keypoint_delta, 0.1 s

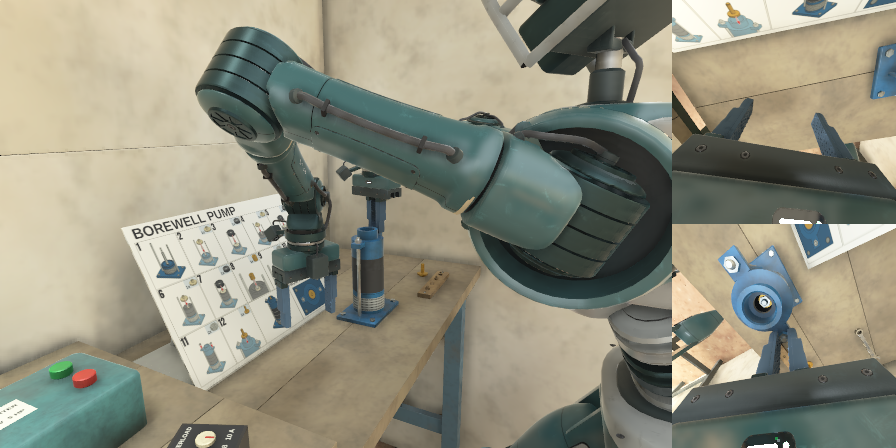R 87 218 926, 1 100 2, -67 -1 74, 12. L -57 311 675, 0 100 1, 81 0 58, 82. Base. Camera 410, -1 22 98, 100 3 0

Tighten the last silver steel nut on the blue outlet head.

R501500500492500511507500493 L500500500 B500500500
